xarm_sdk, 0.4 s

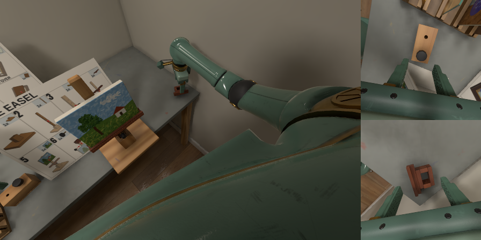R 558 -291 880, 11 -3 -99, 96 -24 11, 78. L 450 448 926, -1 0 -100, 89 46 -1, 49. Base. Head -30 60. Camera 104 -33 1419, 43 -25 -87, -50 -87 0
right.set_servo_cartesian([558.4, -291.4, 880.2, 173.5, 0.4, 76.1])
right.set_gripper_position(603)
left.set_servo_cartesian([450.4, 448.1, 926.3, -179.6, -0.1, 117.6])
left.set_gripper_position(381)
base.move(0.0, 0.0, 0.0)
head.move(-30.0, 60.1)

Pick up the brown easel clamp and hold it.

right.set_servo_cartesian([564.6, -290.7, 831.4, 172.9, -0.2, 76.1])
left.set_servo_cartesian([450.4, 448.3, 926.4, -179.6, -0.1, 117.6])
